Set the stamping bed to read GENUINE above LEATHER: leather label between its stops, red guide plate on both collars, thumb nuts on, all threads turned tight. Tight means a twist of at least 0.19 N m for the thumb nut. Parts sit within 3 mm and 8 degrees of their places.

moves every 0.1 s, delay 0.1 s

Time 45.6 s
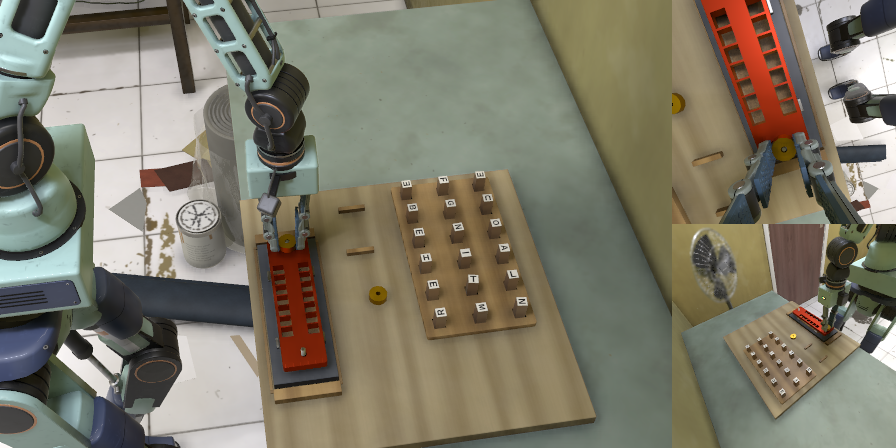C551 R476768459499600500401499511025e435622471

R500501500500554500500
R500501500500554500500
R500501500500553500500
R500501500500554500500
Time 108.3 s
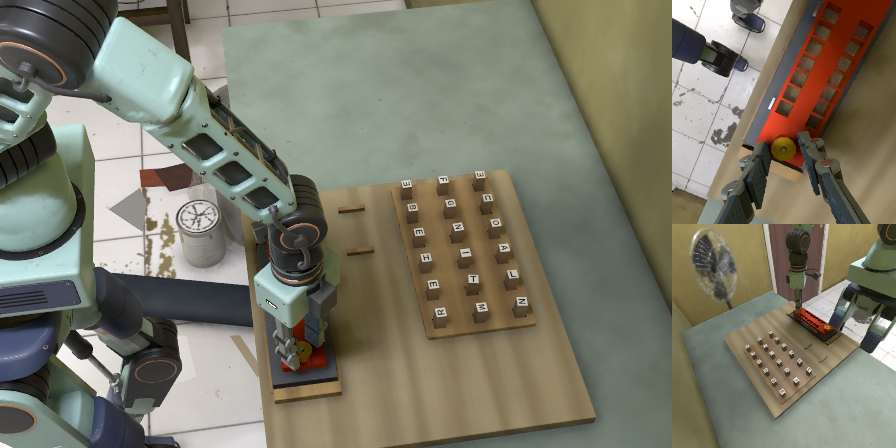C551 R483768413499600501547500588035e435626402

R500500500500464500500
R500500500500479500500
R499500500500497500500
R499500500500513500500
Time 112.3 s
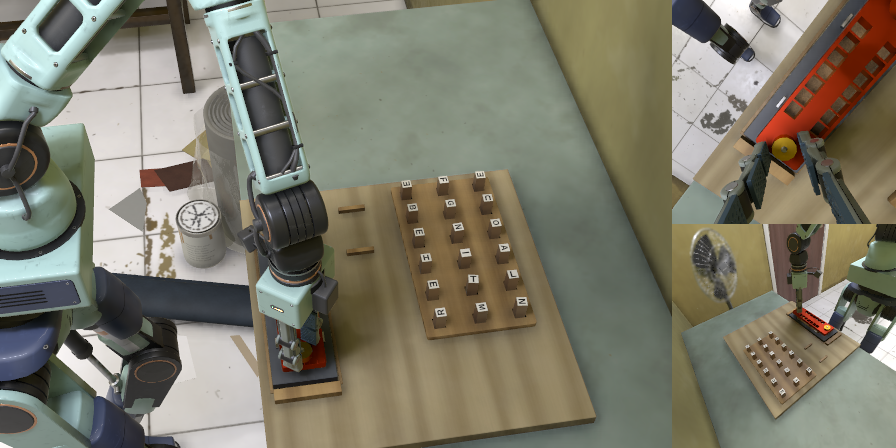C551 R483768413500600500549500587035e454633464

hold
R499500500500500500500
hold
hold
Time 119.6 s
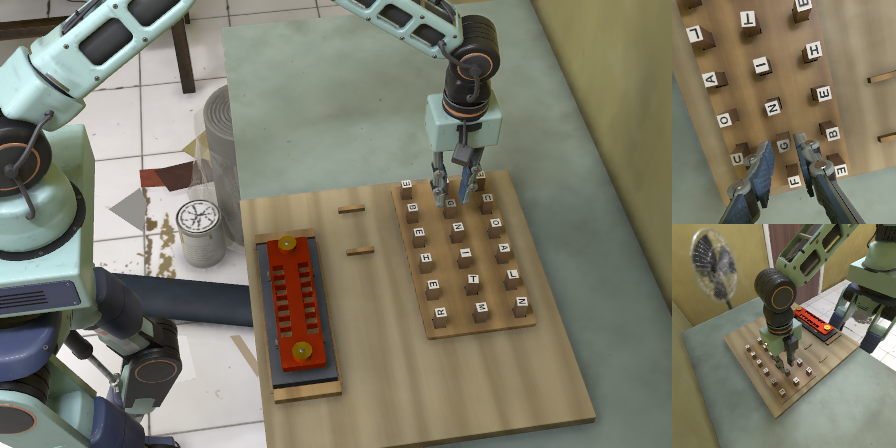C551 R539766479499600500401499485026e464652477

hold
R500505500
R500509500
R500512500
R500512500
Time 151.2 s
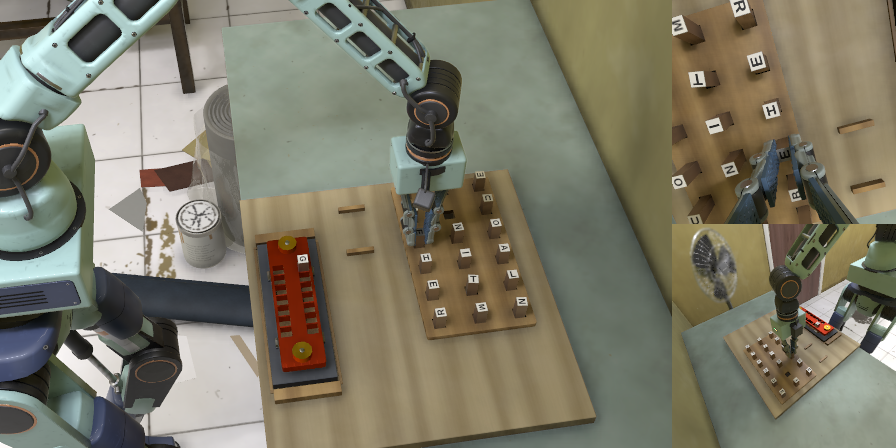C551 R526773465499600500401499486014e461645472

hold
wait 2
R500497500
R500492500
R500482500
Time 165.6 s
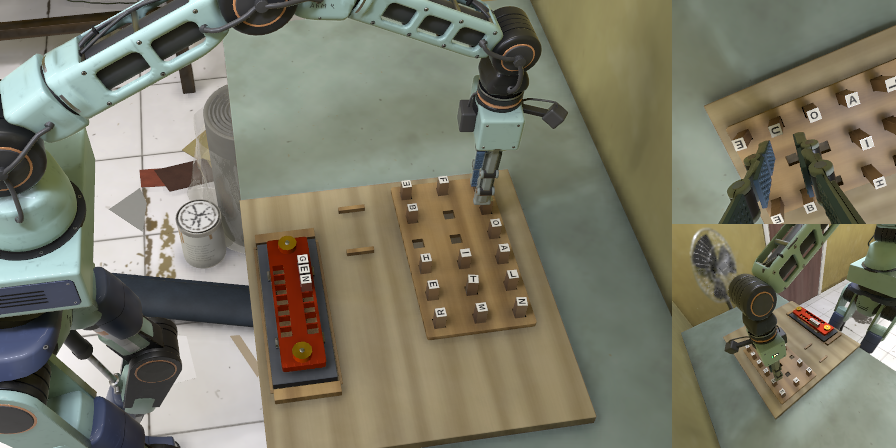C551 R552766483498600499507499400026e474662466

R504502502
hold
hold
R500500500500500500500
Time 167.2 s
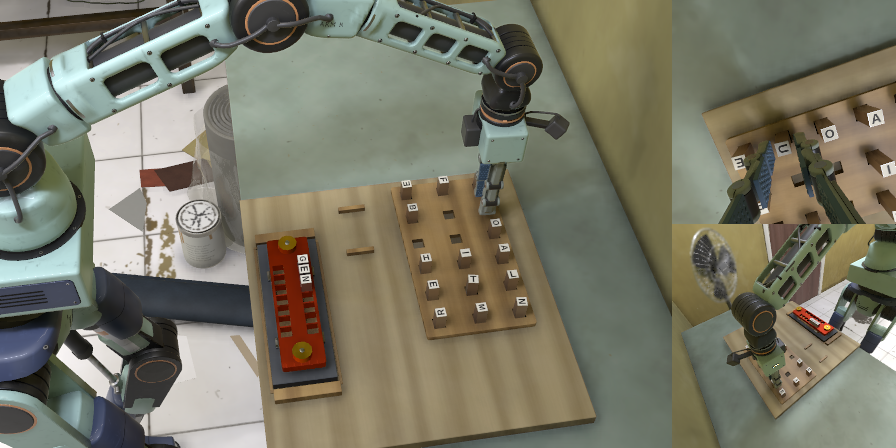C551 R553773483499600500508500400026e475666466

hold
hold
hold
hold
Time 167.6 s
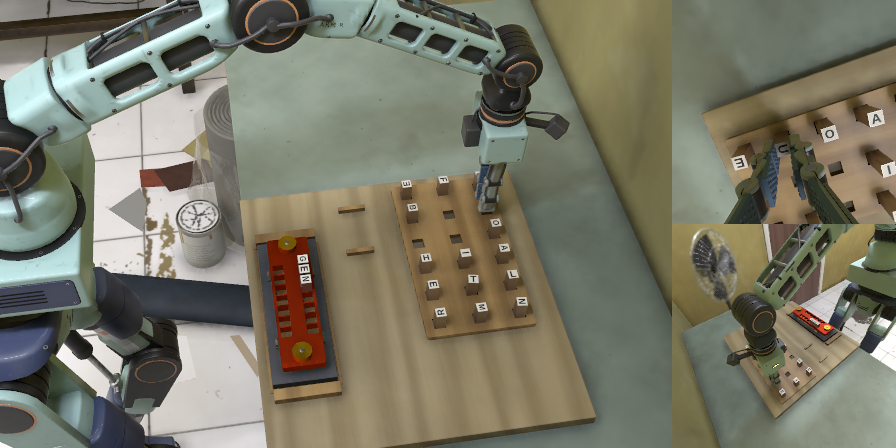C551 R553773483499600500508500400014e475666466

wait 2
R500497500
R500492500
R500482500
R500474500
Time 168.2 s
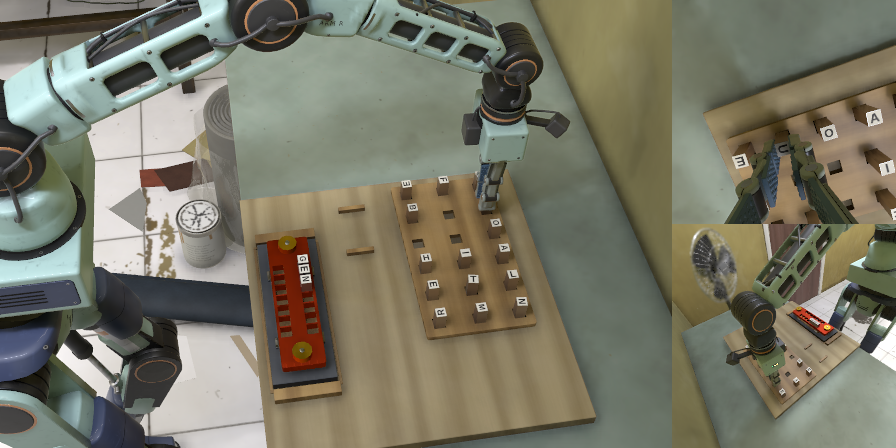C551 R553770483499600500508500400014e475664466

R498470499500499500500
R495471497500497500500
R486478490500490500500
R476488483500483500500
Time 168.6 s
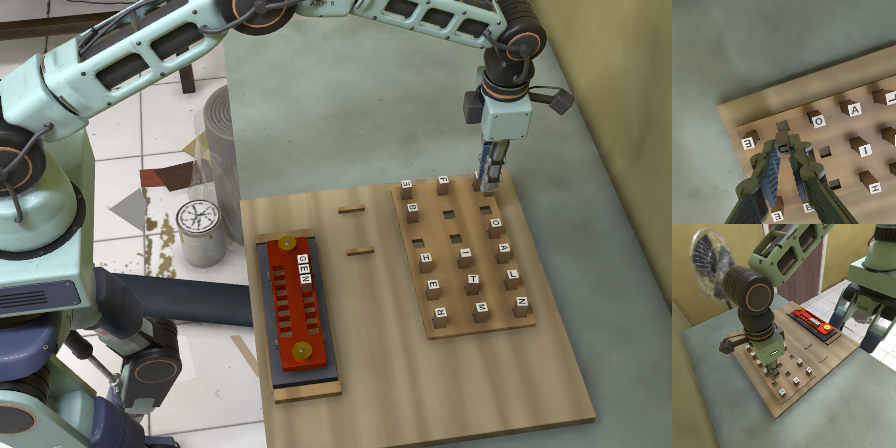C551 R552759482500600500510500401014e472658465

R465495476500477501500
R457498472499472501500
R455499469499469501500
R453500468500468501500
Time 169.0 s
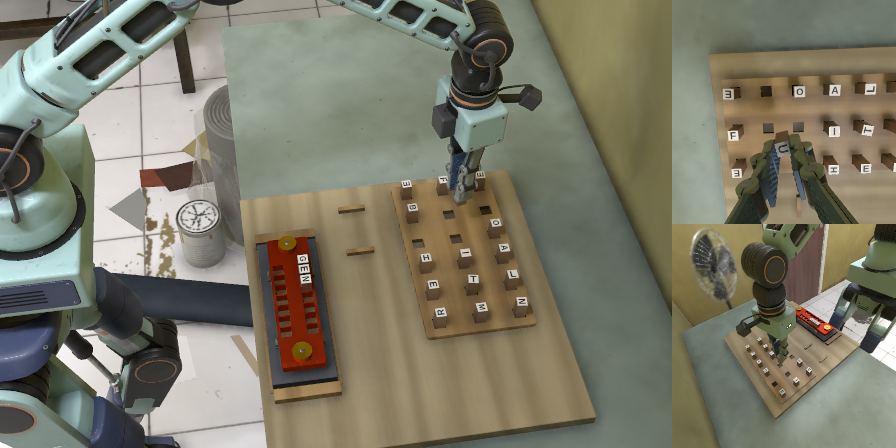C551 R536756471500600500548500412014e461638456

R453500468500468501500
R453500468500468501500
R452500468499468502500
R453500468499468502500
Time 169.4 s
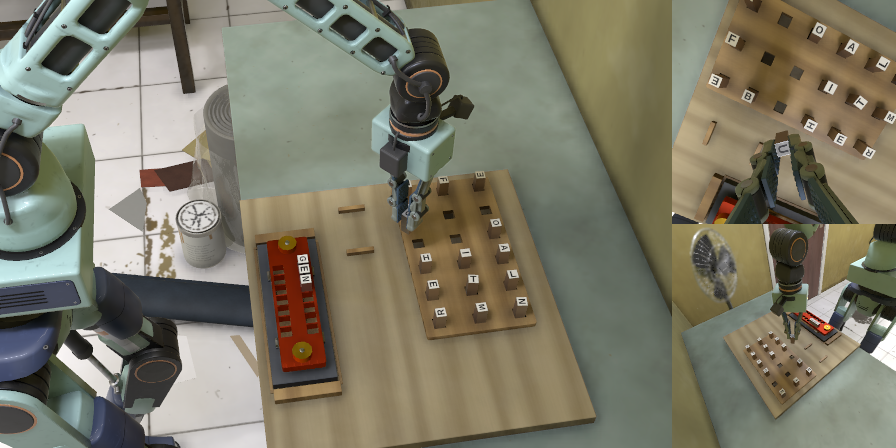C551 R515756457500600500584500445014e449625444

R455500469500469501500
R454500468500469501500
R457501470500471501500
R463503475500474501500
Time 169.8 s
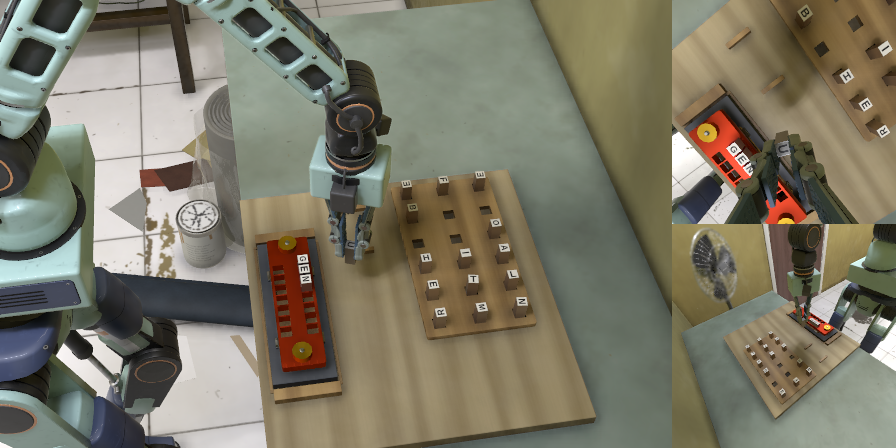C551 R497756445500600500599500484014e440619437

R473505482500481501500
R484504489499489501500
R494502495499495501500
R498501499
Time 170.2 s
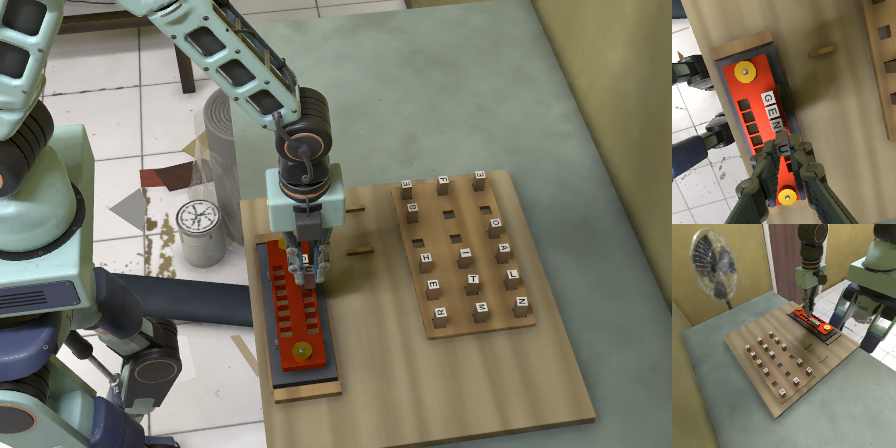C551 R485757436499600500599501513014e434616432

hold
hold
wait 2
R501500500
hold
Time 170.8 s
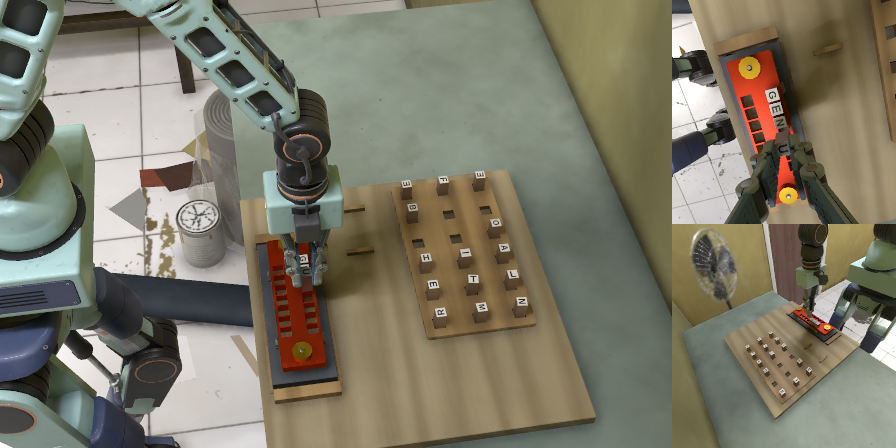C551 R484758436499600500599501514014e434616432

hold
hold
R500504500
R500509500
R500512500
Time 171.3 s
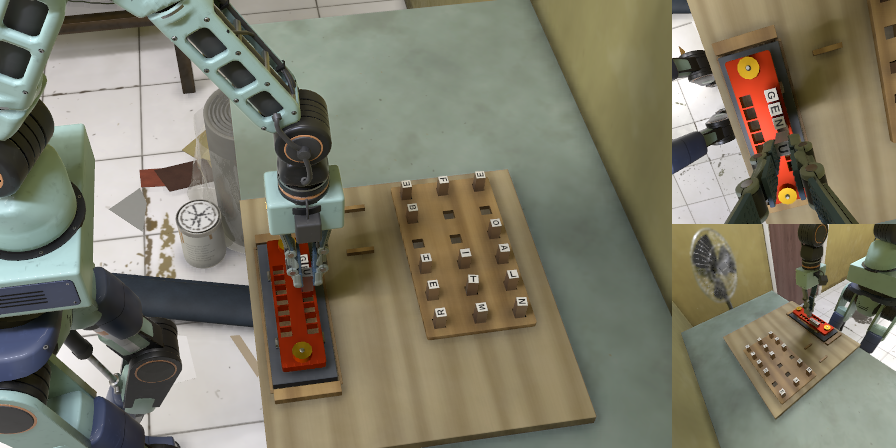C551 R485759436499600500599501514014e436617432

R500513500
R501510499
R500508499
R500509500
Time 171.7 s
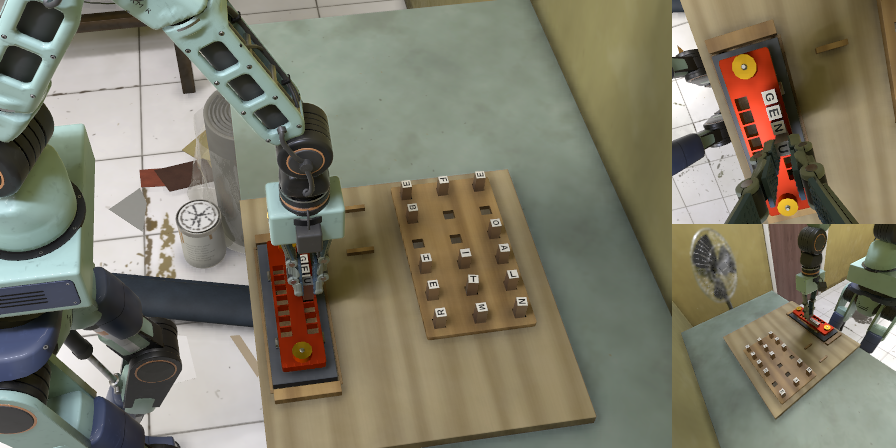C551 R485763436498600500599502514014e439619432

R500510500
R500508500
R500505500
hold
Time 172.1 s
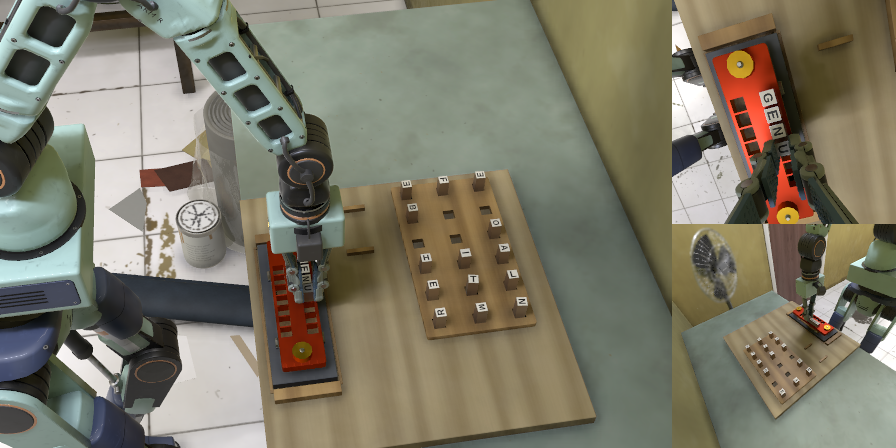C551 R485767436498600500599502514014e442621431

R500501500
hold
hold
R500500500500500500510
R500500500500500500505
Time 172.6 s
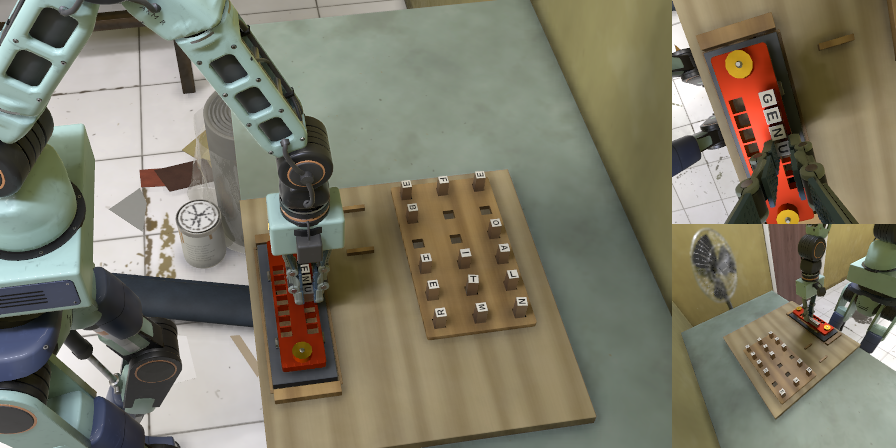C551 R485768436499600500599501514014e443621431

hold
hold
R500498500
R500494500
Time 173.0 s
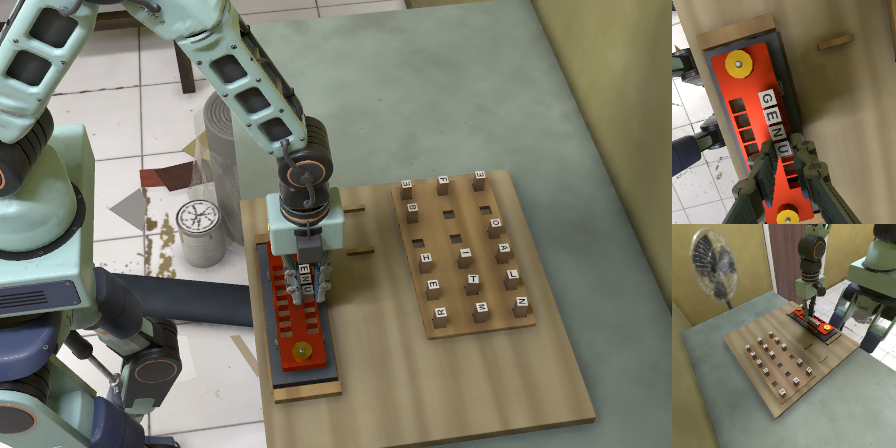C551 R485768436499600500599501514019e443621431

R501489501
R502483501
R508483503500500500507
R518490506
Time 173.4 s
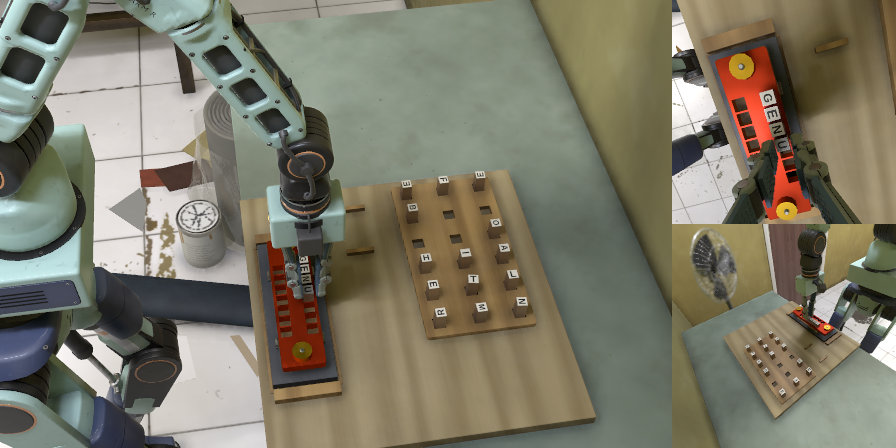C551 R486762436499600500599501514019e438619432

R532497510
R544500514
R550500517e528518508
R552500518e528521510
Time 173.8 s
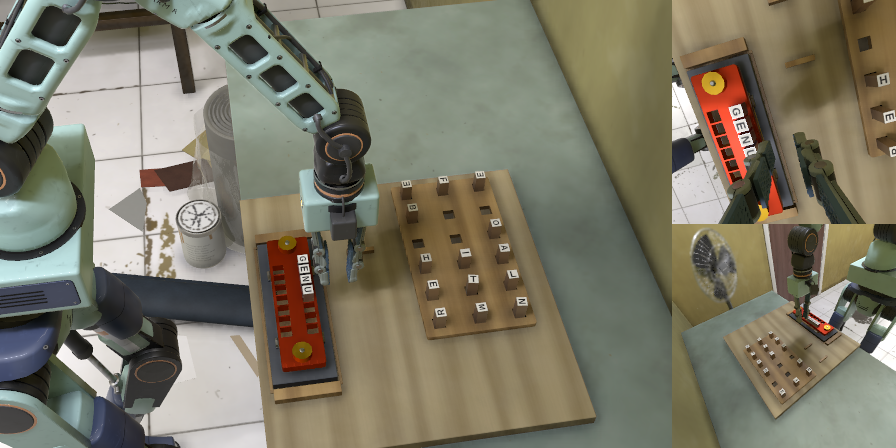C551 R501761441498600500599502514026e448625434

R553501518e528523508
R555501518501499499500e529526508
R554503518e529528508
R552506518500500498500
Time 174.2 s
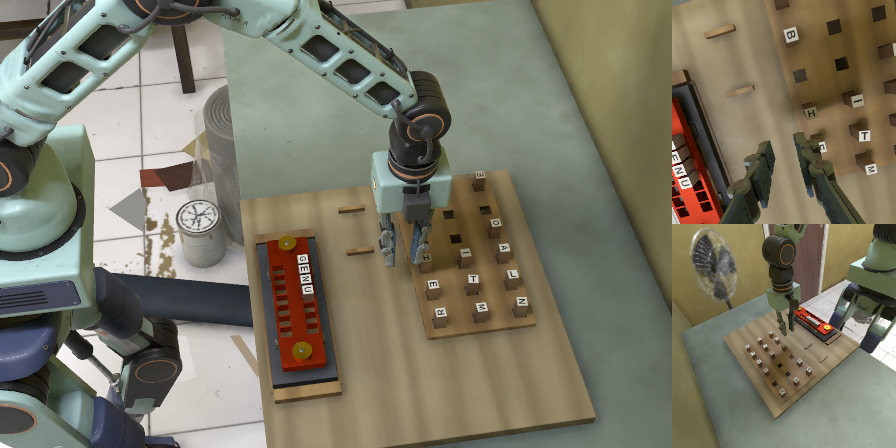C551 R525761449498600501599502515026e461637438

R545509515
R534510511
R520509506
R509505502
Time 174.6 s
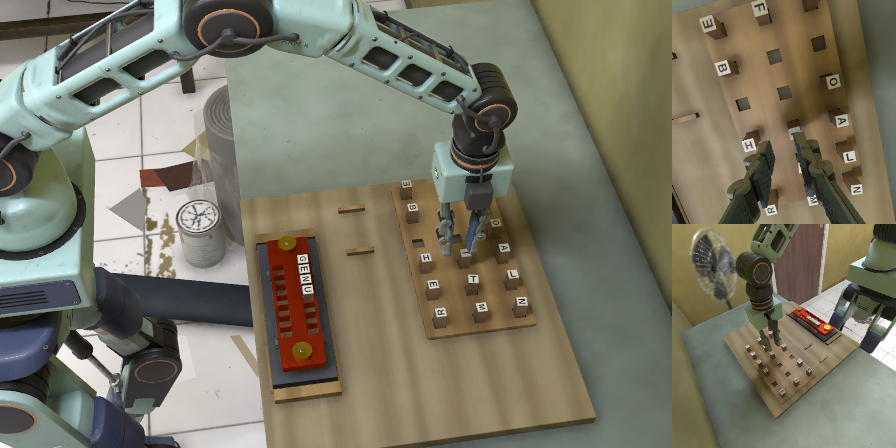C551 R542765455498600500599502515026e470649441

R503502500
hold
hold
hold
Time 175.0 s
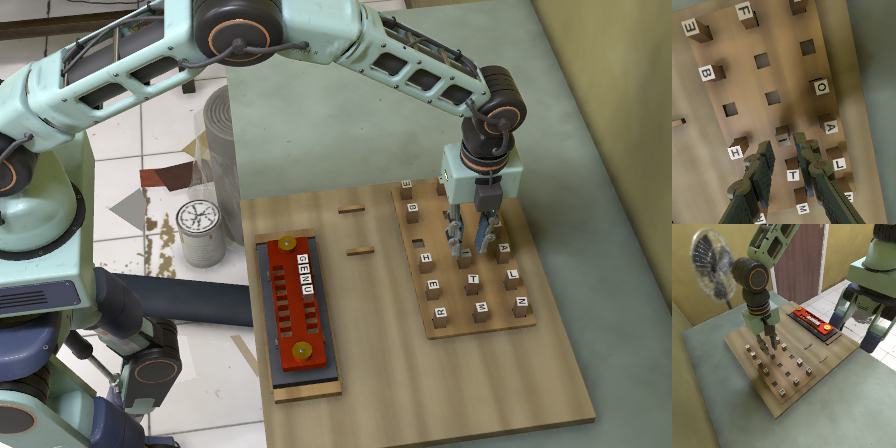C551 R543766456499600500599501515026e471649441

R500505500
R500510500
R500513500
R500512500
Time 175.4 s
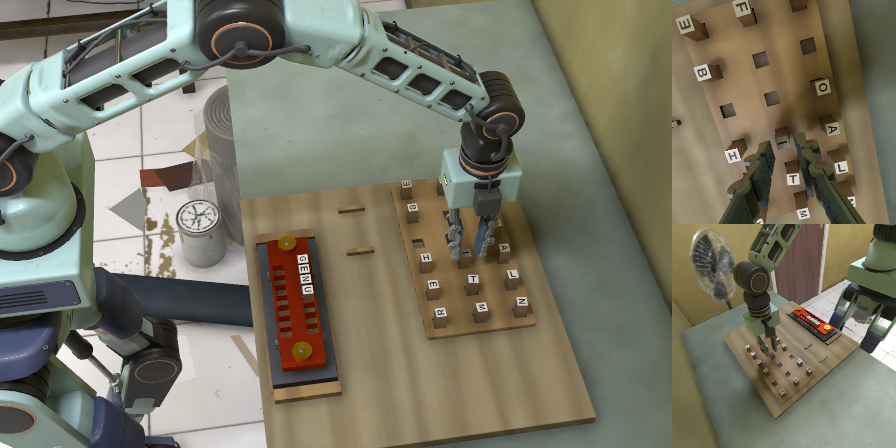C551 R543769456499600500599501515026e471650441

R500509500
R500506500
hold
hold
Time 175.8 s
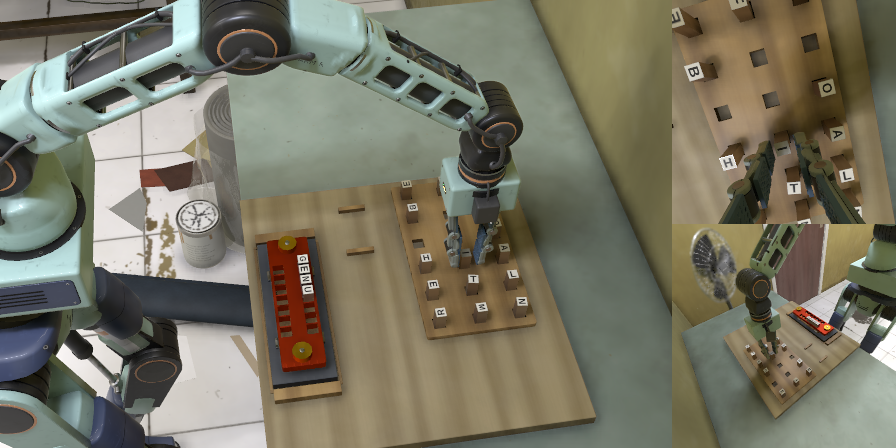C551 R543773456499600500599501515026e473652441

R500500500500500500474
hold
hold
hold
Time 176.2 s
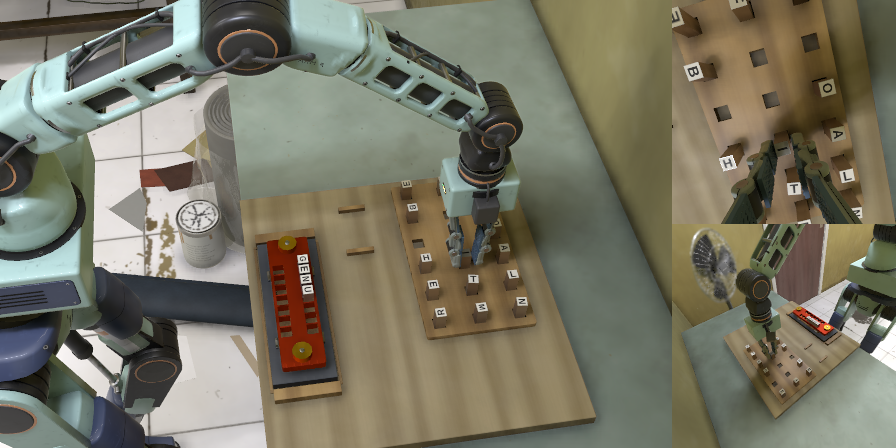C551 R543773456499600500599501515015e473652441

hold
hold
hold
hold
R500496500
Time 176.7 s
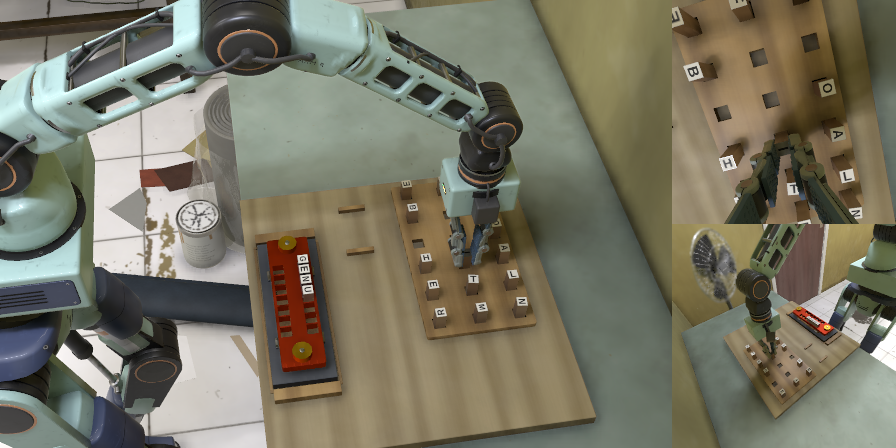C551 R543773456499600500599501515014e473652441

R500491500
R500481500
R499473500
R497469499
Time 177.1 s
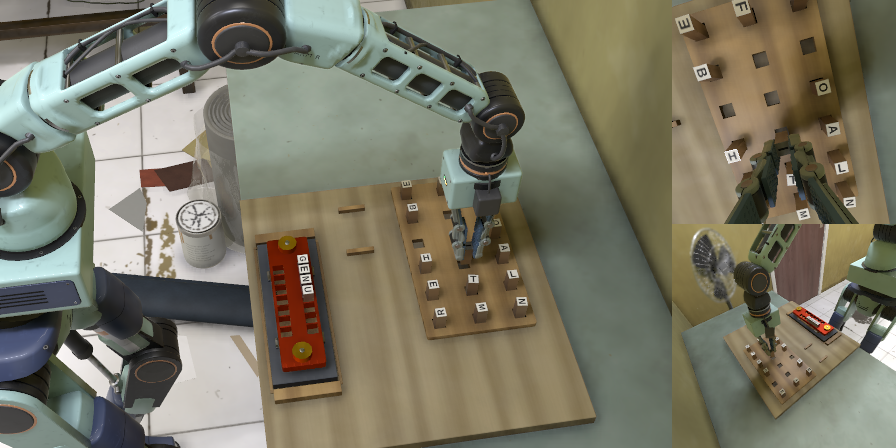C551 R543767456500600500599500515014e471650441

R493471497
R481480492
R469489487
R458496483
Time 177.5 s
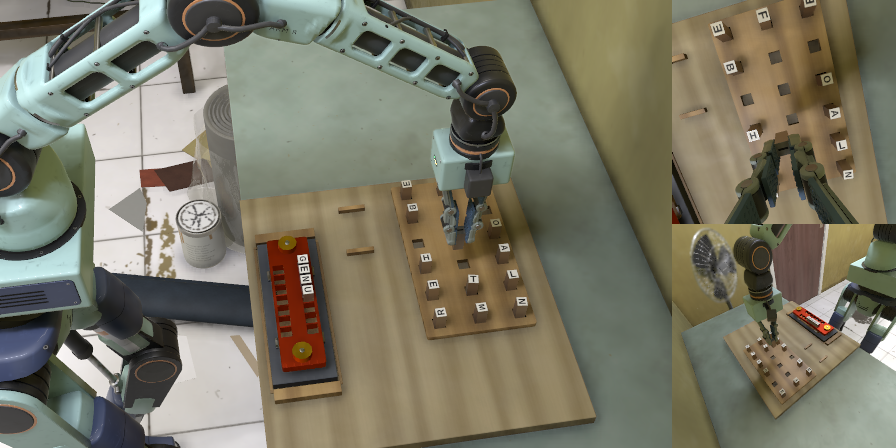C551 R537756453500600500599500515014e465641439

R450499480
R446500478500500500500
R447499477
R447500477
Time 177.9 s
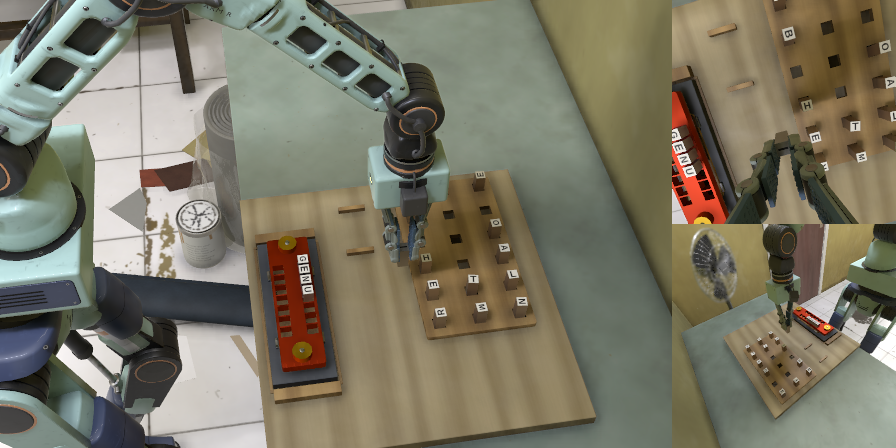C551 R516756444501600501599499515014e452628435

R446500478500500501500
R449501480
R454503481
R468504486
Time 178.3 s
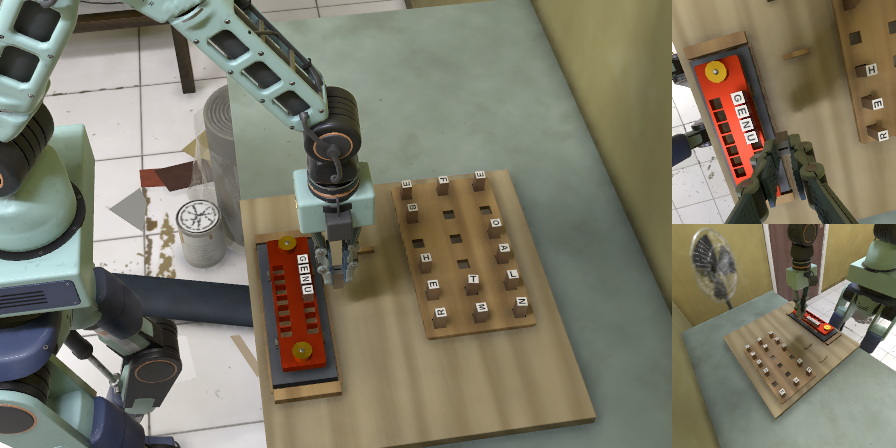C551 R491756434501600501599498514014e435617431

R480505492
R492503497
R498501499
hold
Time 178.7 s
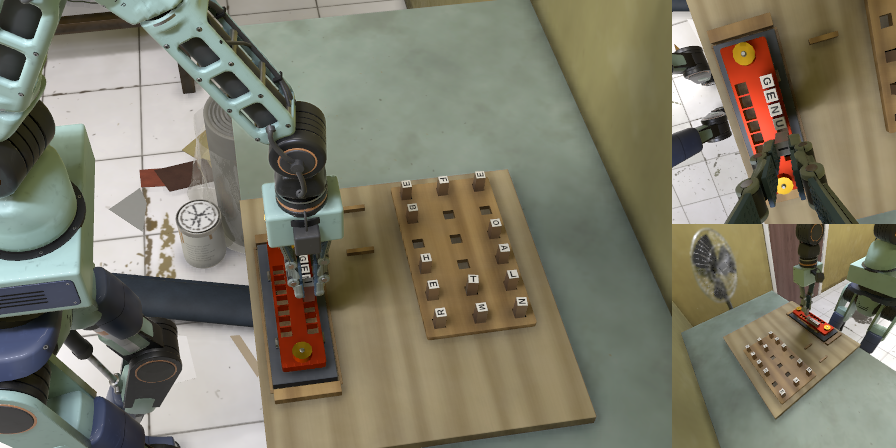C551 R485758431501600501599499515014e433616430

hold
R500504500
R500509500
R500512500
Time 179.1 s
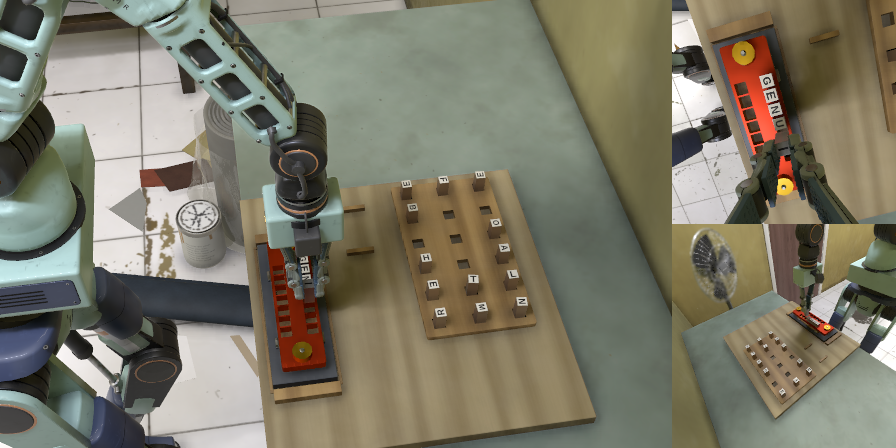C551 R485759431500600501599500515014e434617430

R500512500
R500511500
R500509500
R500509500
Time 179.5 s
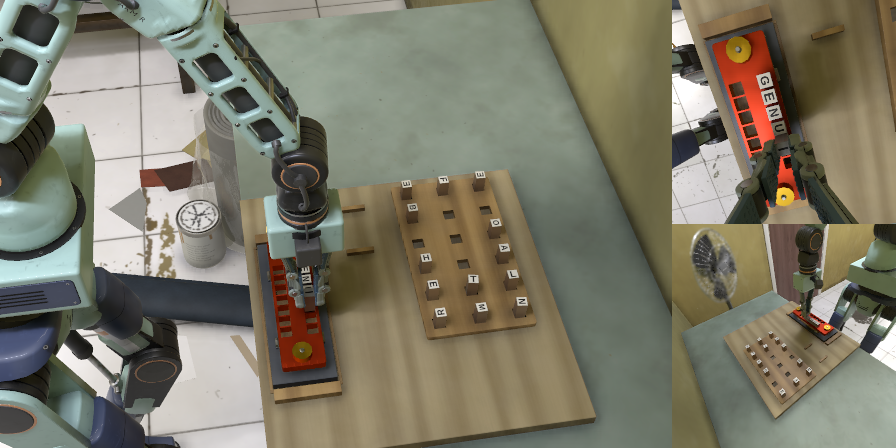C551 R485765431500600501599500514014e439619429

R500509500
R500508500
R500505500
hold
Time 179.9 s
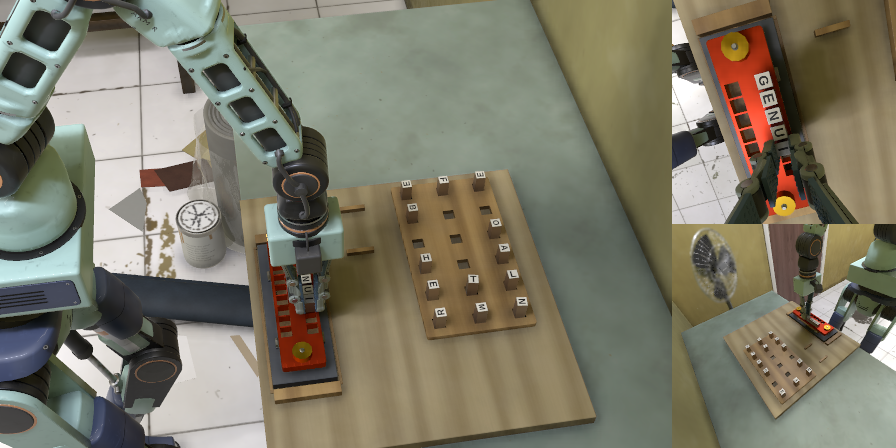C551 R485768431500600501599500515014e441621429

R500501499
hold
R500500500
R500500500500500500510
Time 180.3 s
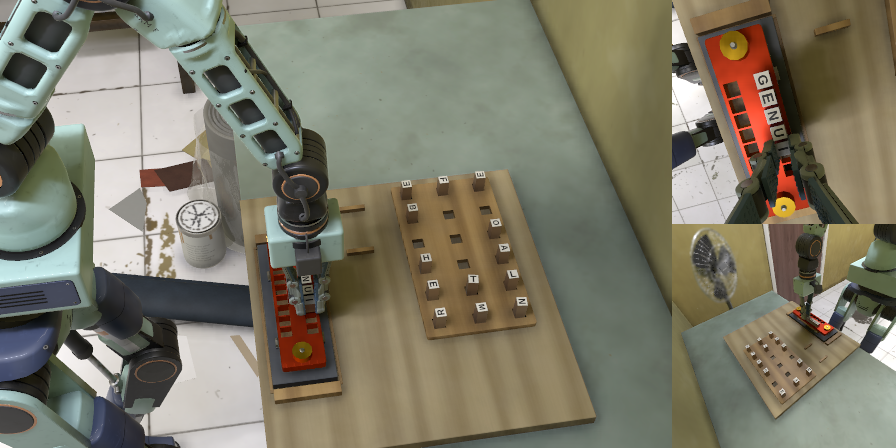C551 R485768431501600501599499514014e442621429

R500500500500500500505
hold
hold
hold
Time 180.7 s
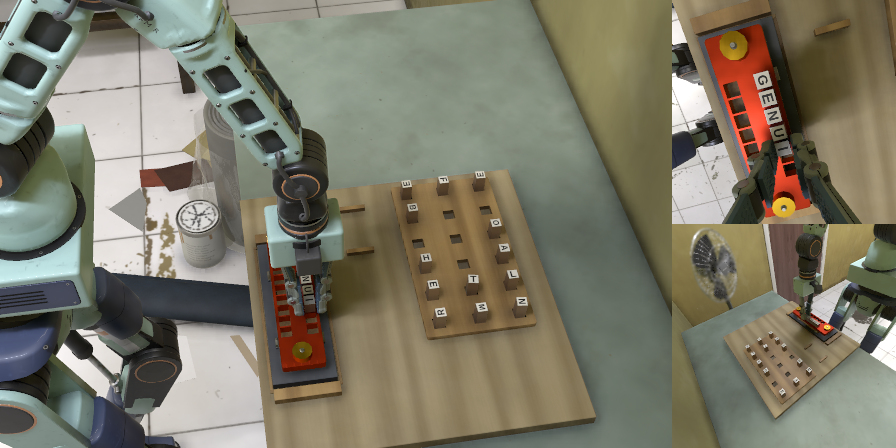C551 R485768431501600501599499514019e442621429

R500496500
R500491500
R501485500
R505482500500500500507
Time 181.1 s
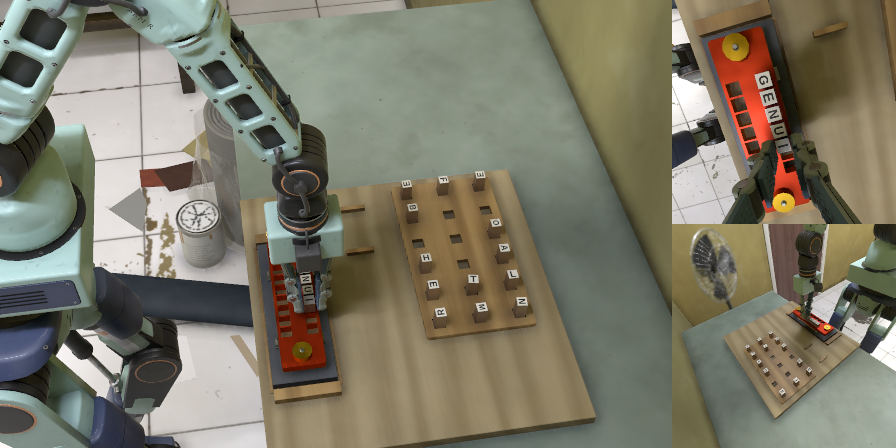C551 R485764431501600501599499514019e439619429

R516487501500501500500
R528494501
R541499502500502501500
R552500502500503500500
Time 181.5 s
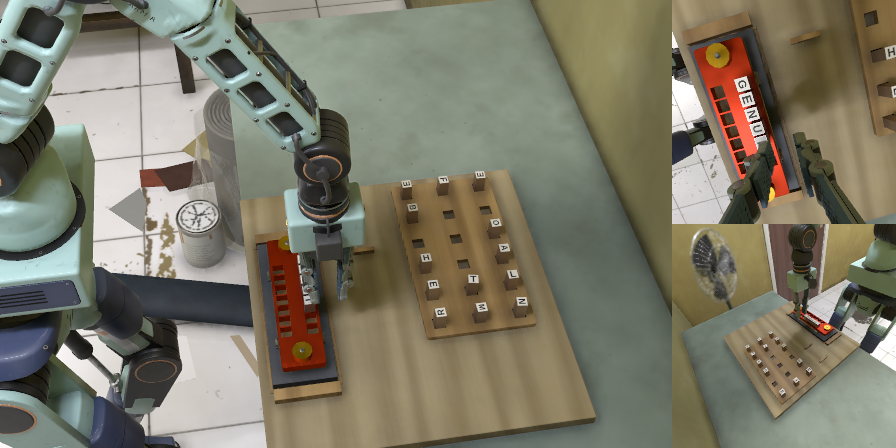C551 R497761432500600501599500513026e442622429

R556501501500503500500
R558500501500502500500
R558500502500502499500
R558500502500502499500
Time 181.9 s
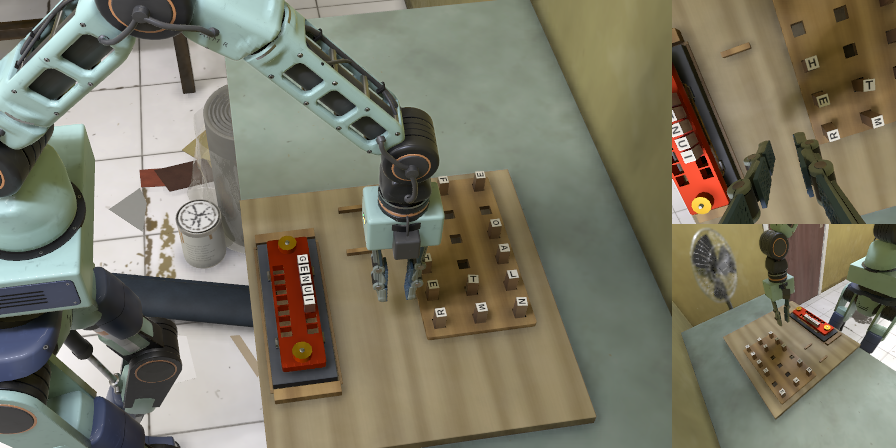C551 R522761433499600501600501509026e457633429

R558500502500503499500e531533506
R557501502500503499500
R556504502500502499500
R554507502500502499500
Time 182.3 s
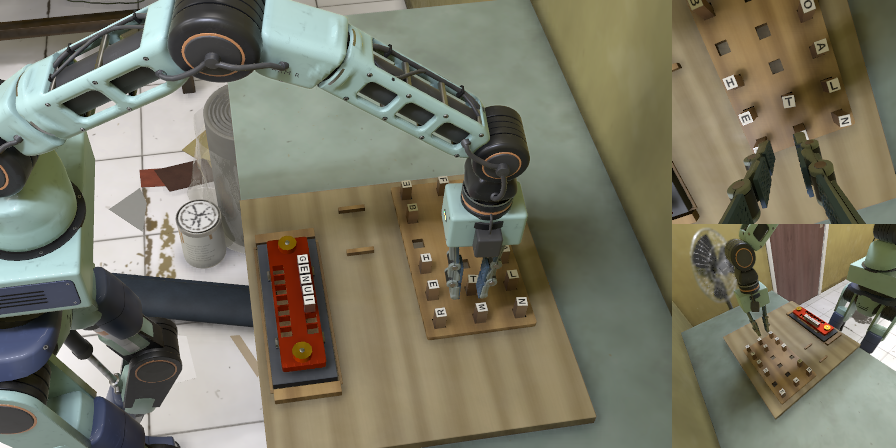C551 R544761434498600501600501505026e467645430

R543510501499502499500
R532510501499502498500
R517507500500501498500
R507503499
